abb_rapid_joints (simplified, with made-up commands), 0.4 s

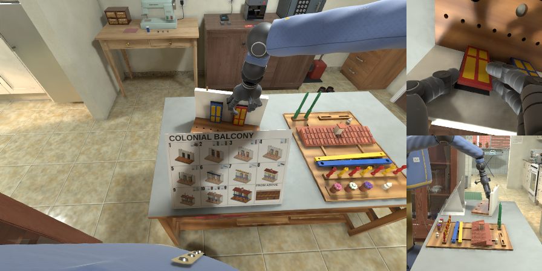R joints 105 12 -111 102 -65 -7 66, 788 103 927, 30 7 -95, -38 93 -5, 45, tips 0 -34 176, 15 28 177, -15 38 179. Torso joints 670. Base. Camera 130 27 1482, 60 25 -76, 38 -93 0
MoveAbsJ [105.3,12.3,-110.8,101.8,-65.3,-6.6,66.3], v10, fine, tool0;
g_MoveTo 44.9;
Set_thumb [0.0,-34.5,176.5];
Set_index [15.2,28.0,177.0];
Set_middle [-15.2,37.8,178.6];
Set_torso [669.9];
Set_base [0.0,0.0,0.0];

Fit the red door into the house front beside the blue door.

MoveAbsJ [105.3,12.3,-110.8,101.8,-65.3,-6.7,66.4], v10, fine, tool0;
g_MoveTo 41.8;
Set_thumb [0.0,-33.5,176.5];
Set_index [15.2,28.5,177.1];
Set_middle [-15.2,36.8,178.6];
